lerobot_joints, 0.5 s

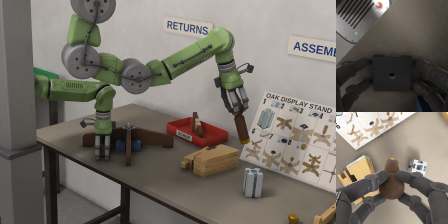R joints 30 -12 71 58 140 119 -128, 515 -452 286, 30 -17 -94, -54 -84 -2, 11, tips 19 -12 145, 18 14 145, -18 16 146, -18 -17 146. L joints -30 -26 43 66 149 100 43, 349 40 15, 0 0 -100, 73 68 0, 68, tips 19 42 146, 18 -42 146, -18 -42 146, -18 42 146. Torso joints 833. Base. Camera -797 -1185 758, 74 59 -32, 63 -77 5
{"right_j1.pos": 30.3, "right_j2.pos": -12.4, "right_j3.pos": 70.9, "right_j4.pos": 58.2, "right_j5.pos": 139.8, "right_j6.pos": 119.0, "right_j7.pos": -128.0, "right_grip.pos": 8, "right_thumb_x.pos": 19.4, "right_thumb_y.pos": -12.5, "right_thumb_z.pos": 144.6, "right_index_x.pos": 18.4, "right_index_y.pos": 14.2, "right_index_z.pos": 145.4, "right_middle_x.pos": -18.4, "right_middle_y.pos": 15.8, "right_middle_z.pos": 145.6, "right_ring_x.pos": -18.4, "right_ring_y.pos": -16.7, "right_ring_z.pos": 146.0, "left_j1.pos": -30.2, "left_j2.pos": -26.0, "left_j3.pos": 43.3, "left_j4.pos": 66.0, "left_j5.pos": 149.4, "left_j6.pos": 99.8, "left_j7.pos": 42.7, "left_grip.pos": 54, "left_thumb_x.pos": 18.6, "left_thumb_y.pos": 41.8, "left_thumb_z.pos": 146.3, "left_index_x.pos": 18.4, "left_index_y.pos": -42.0, "left_index_z.pos": 146.2, "left_middle_x.pos": -18.4, "left_middle_y.pos": -42.2, "left_middle_z.pos": 146.5, "left_ring_x.pos": -18.4, "left_ring_y.pos": 41.8, "left_ring_z.pos": 146.4, "t1.pos": 832.8, "forward.pos": 0.0, "left.pos": 0.0, "turn_left.pos": 0.0}

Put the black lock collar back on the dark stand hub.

{"right_j1.pos": 30.3, "right_j2.pos": -12.5, "right_j3.pos": 71.0, "right_j4.pos": 58.3, "right_j5.pos": 139.8, "right_j6.pos": 119.0, "right_j7.pos": -128.0, "right_grip.pos": 0, "right_thumb_x.pos": 18.3, "right_thumb_y.pos": -1.8, "right_thumb_z.pos": 139.8, "right_index_x.pos": 18.4, "right_index_y.pos": -5.2, "right_index_z.pos": 135.9, "right_middle_x.pos": -18.4, "right_middle_y.pos": -5.6, "right_middle_z.pos": 136.1, "right_ring_x.pos": -18.4, "right_ring_y.pos": 7.2, "right_ring_z.pos": 135.1, "left_j1.pos": -30.2, "left_j2.pos": -26.0, "left_j3.pos": 43.3, "left_j4.pos": 65.9, "left_j5.pos": 149.3, "left_j6.pos": 99.7, "left_j7.pos": 42.8, "left_grip.pos": 41, "left_thumb_x.pos": 18.6, "left_thumb_y.pos": 32.6, "left_thumb_z.pos": 146.5, "left_index_x.pos": 18.4, "left_index_y.pos": -33.0, "left_index_z.pos": 146.4, "left_middle_x.pos": -18.4, "left_middle_y.pos": -33.2, "left_middle_z.pos": 146.5, "left_ring_x.pos": -18.4, "left_ring_y.pos": 32.0, "left_ring_z.pos": 146.5, "t1.pos": 832.9, "forward.pos": 0.0, "left.pos": 0.0, "turn_left.pos": 0.0}
